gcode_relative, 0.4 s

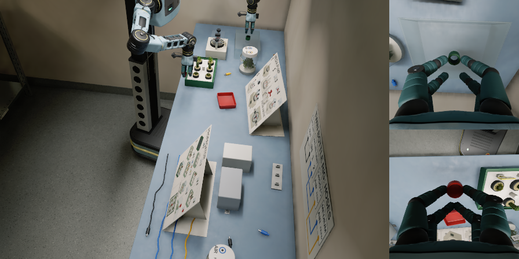R 321 -238 181, 0 0 -100, -25 97 0, 24, tips 19 -18 130, 19 22 131, -19 5 130, -19 -6 130. L 488 413 158, 0 0 -100, -32 95 0, 22, tips 19 19 132, 19 -19 131, -19 -19 131, -19 19 131. Base. Camera 990 -1766 1425, -26 65 -71, 92 39 2

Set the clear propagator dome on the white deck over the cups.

T1 G91 G1 X0.0 Y0.0 Z0.0 A0.0 B0.0 C0.0 S9.0
T2 G91 G1 X0.0 Y0.0 Z0.0 A0.0 B0.0 C0.0 S37.5
